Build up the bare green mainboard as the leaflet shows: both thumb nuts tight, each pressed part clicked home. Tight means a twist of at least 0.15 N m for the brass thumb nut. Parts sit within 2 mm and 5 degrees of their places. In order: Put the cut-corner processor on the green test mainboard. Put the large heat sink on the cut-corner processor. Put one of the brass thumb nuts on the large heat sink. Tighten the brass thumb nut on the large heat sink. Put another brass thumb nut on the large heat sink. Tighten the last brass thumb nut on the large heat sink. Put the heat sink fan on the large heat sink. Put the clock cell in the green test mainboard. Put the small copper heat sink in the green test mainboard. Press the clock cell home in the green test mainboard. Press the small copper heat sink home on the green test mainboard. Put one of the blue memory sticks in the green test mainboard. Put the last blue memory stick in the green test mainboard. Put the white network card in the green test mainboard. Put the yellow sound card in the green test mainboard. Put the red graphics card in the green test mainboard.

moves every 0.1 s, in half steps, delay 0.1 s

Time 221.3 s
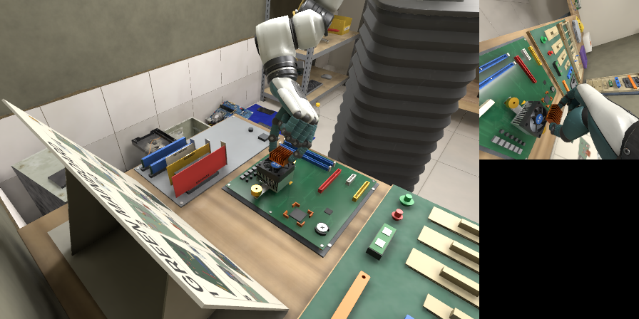C539 R529585355466587464573501432019t515524624i516569625m506545563r490542556l478542551e559547461

R536538416
R527548435
R518554461
R509550480
R505540493
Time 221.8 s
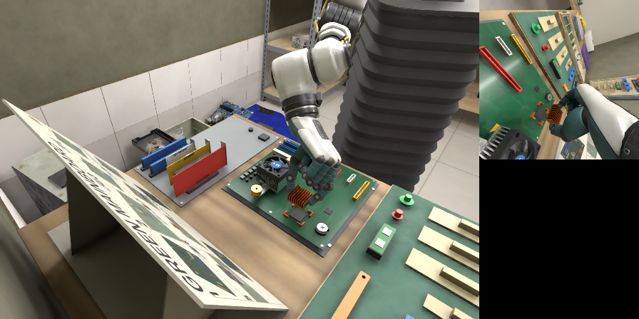C539 R534596343466587464573501432019t515524624i516569625m506545563r490542556l478542551e568544444

R504528499
R502514500
hold
R502496502
hold
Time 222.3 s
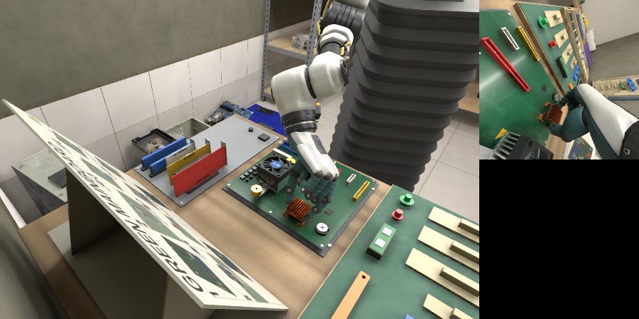C539 R534600342466587464573501432019t515524624i516569625m506545563r490542556l478542551e569544443

hold
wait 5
R502498502
R500502502498502500500
R502504502
R502504502
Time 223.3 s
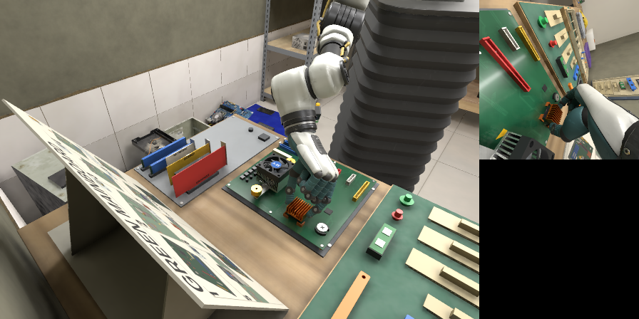C539 R534601342465586463573500431019t515524624i516569625m506545563r490542556l478542551e569544443

R502504502
R502504502t502517496r500501500
R502504502
R502504502
hold
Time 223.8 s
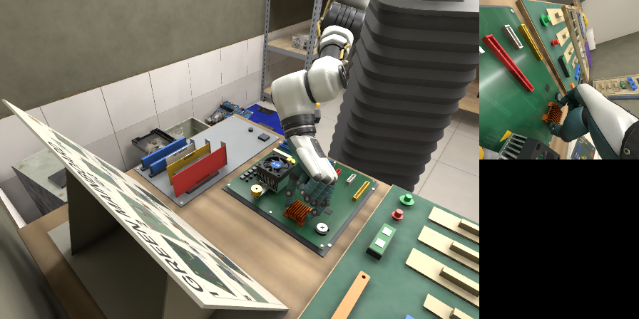C539 R534603343465586463573500431019t515524624i516569625m506545563r490543556l478542551e569544443

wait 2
Rt501509498i501492498
R502496500t500501500i500500501
Rt500498500i500502500
R502494500t500496500i500504500
R502486502t500496500i500504500
R502476500i500503500
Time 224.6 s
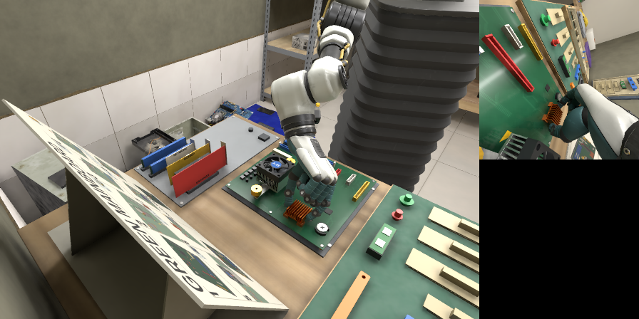C539 R534602342465586463573500431024t515520624i516573626m506545563r490543556l478542551e569544443

R509472493501504492500m500499504r500498503l500498503
R520474483499510482500m500498507r500499503
R526480474498514474500i500501500m500498507r500498507l501498506
R528490472500516470500m500500506r500500504l500500504
R528494472500516472500m500500505r500499503l501500503
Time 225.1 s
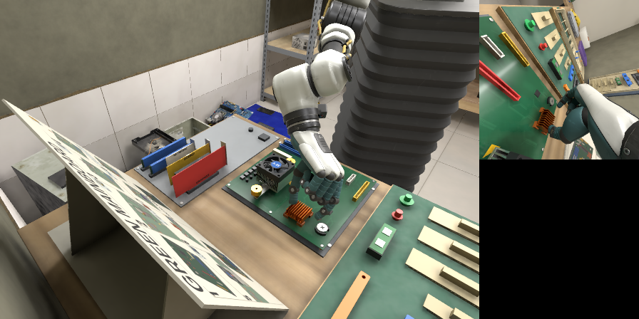C539 R537598339474590465568491427026t515518624i516575626m506543570r490541561l478540555e569542440

R527494476498514474500r500500502l500500502
R521496481499512480500
R516496487498508484500r500500502l500500502
R511498492r500500502
R508498499499502496500
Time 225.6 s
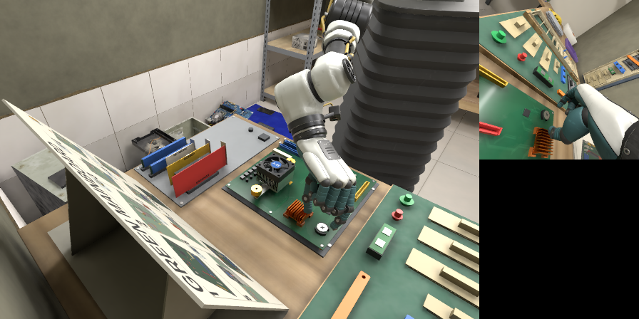C539 R542598334487593466557479421027t515518624i516575626m506543574r490541565l478540559e570539436

Rr500499501l501499501
hold
hold
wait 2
R501496504
hold
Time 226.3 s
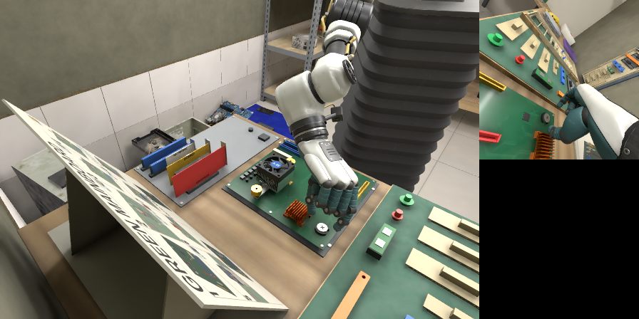C539 R543598334487593466557479420026t515518624i516575626m506543574r490540566l479539560e570539436

hold
hold
hold
Rt516506500i500510500m500500506r500500502
Rt541528493i502533495m498510531r499500517l500499504
Rt552549477i506554483m497553551r496527548l496507529
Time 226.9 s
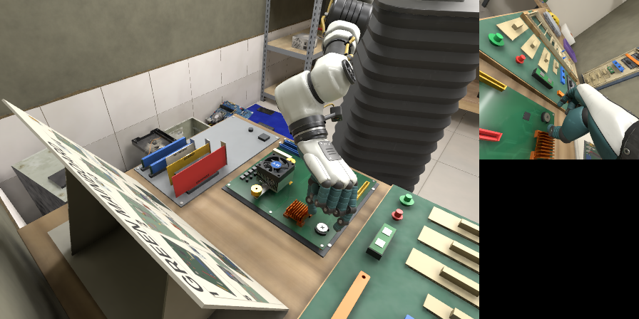C539 R542598334487593466557479420024t543531623i516596624m506546594r490539576l479538562e570539436

Rt537564461i508552476m498597530r490578546l488541544
Rt505562455i509532481m500599496r493598517l477575526
Rt488542468i506513490r496576488l482572501
Rt490518486i503507493m501514491r501534482l495547483
Rt496502500i498494506m500493506r500511491l500516488
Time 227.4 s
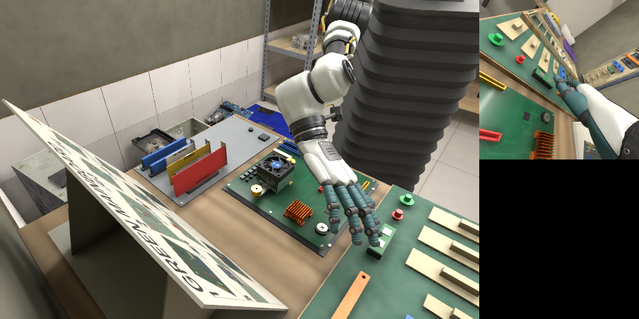C539 R543598334487593466557479420028t561601575i526639602m504650605r483638604l459615592e570539436

Rt497485511i491464523m499455521r501482511l502498501
Rt487471514i491429528m500413501r504429514l507460515
Rt475459508i495421516m502408464r507403481l515426497
Rt466457495i499441501m503440453r506424455l516429469
Rt476471493r504467452l506459458
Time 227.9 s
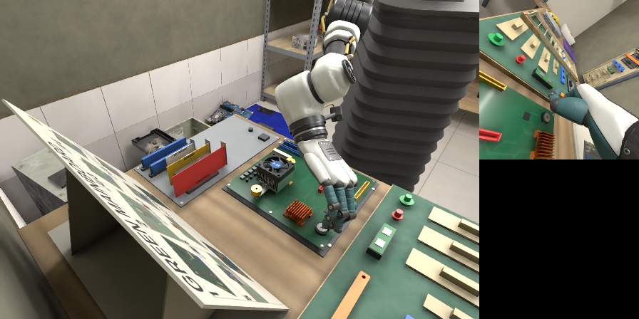C539 R543598334487593466557479420000t537562587i517558627m506546589r489545591l472549589e570539436

Rt487484494r501495476l504490472
Rt495496497i501494498m500499494l504500493
R502498502t497497498i501496499m500500495r500500497l501500497
R502506502i500498500
R504516501i500499500
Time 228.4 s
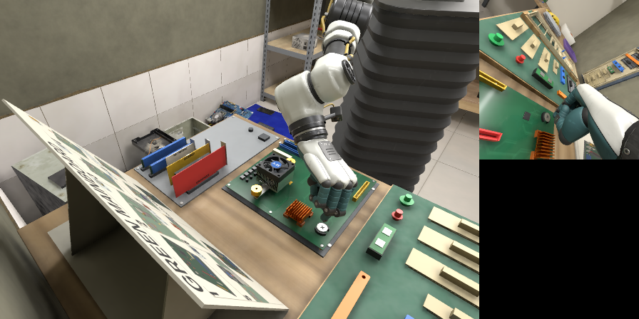C539 R542599334487593467557479420000t522545581i517547624m506543574r490540566l477539560e570539436

R504518501i500501500
R504516501
R502512502
R502510502
R500508500
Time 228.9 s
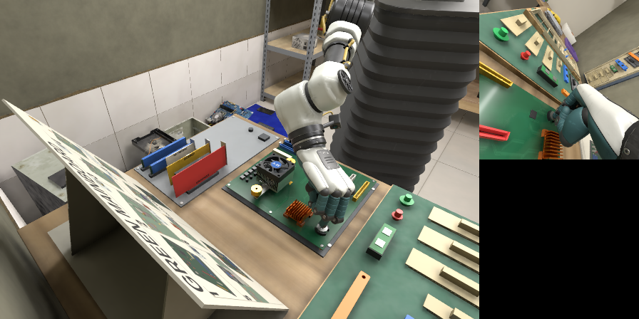C539 R543603334487593466557479421000t521544580i518546624m506543574r490540566l477539560e570538434

R500512502
R501516504i499502501
R501520506
R499522506
R499528506
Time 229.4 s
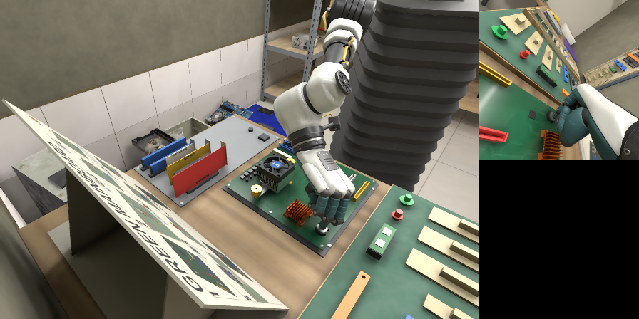C539 R543603333487593465557478421000t521544580i518545624m506543574r490540566l477539560e569536432

R499532504i499503501
R497536505
R497536507
Ri499505502
Ri499506502
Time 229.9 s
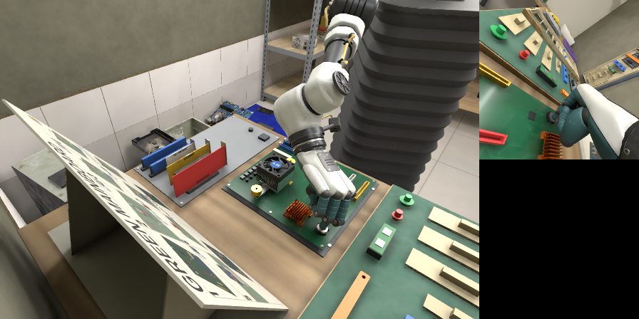C539 R543603332488593464557477421000t521544580i518543623m506543574r490540566l477539560e569533430

Ri499507502
Ri498509503
Ri498511504
hold
hold
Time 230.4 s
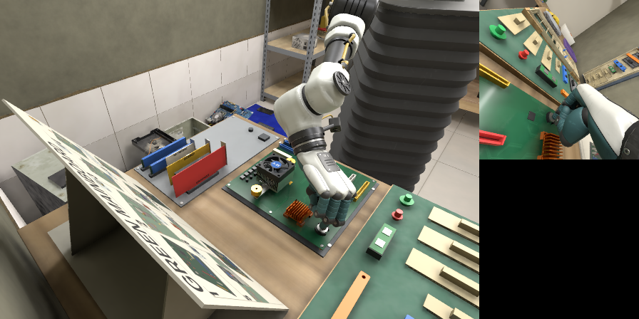C539 R543603332488593465557477421000t521544580i518544623m506543574r490540566l477539560e569533430

Ri498511503
Ri498511503
hold
hold
R499526508i498511503
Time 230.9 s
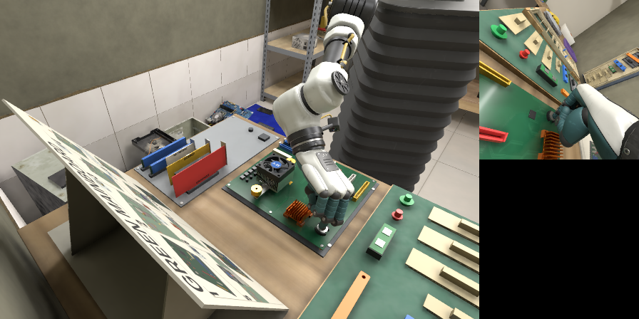C539 R543603333488593465557477421000t521544580i518545623m506543574r490540566l477539560e568533430

R501514508
R501504508i498512503
R505492505i498512503
R505484503i498512503
R506476501i498508502
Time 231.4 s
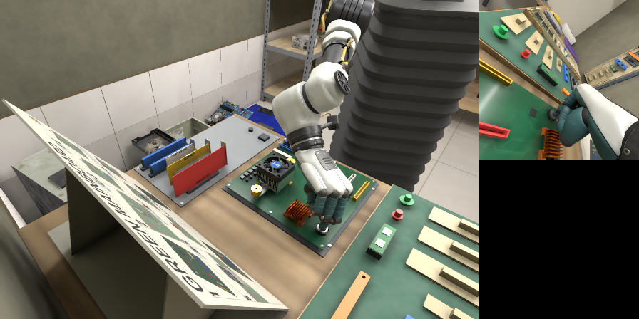C539 R542603334488593467557479421000t521544581i516554626m506543574r490540566l477539560e569538434

R505478503i501496499
Ri501492498
R503494504
Ri501496499
hold
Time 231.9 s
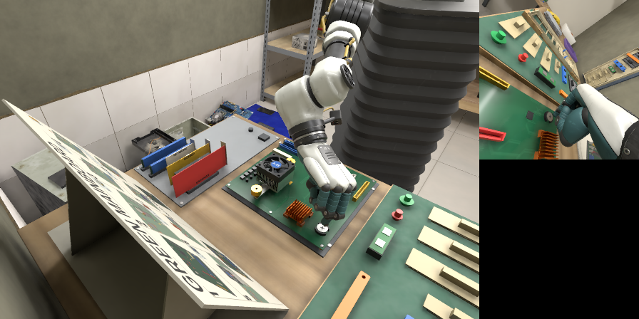C539 R543600334487593466557479420000t521544581i517549625m506543574r490540566l477539560e570539435

hold
hold
hold
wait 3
R499484506
R492472511
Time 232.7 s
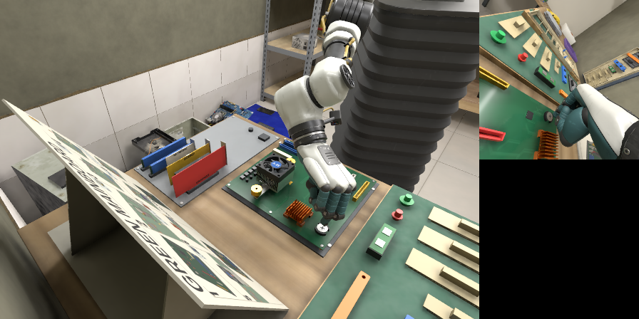C539 R542599334487593466557479421000t521544581i518548625m506543574r490540566l477539560e570539436

R476474526
R463486538
R458498543
R463502538
R478508526
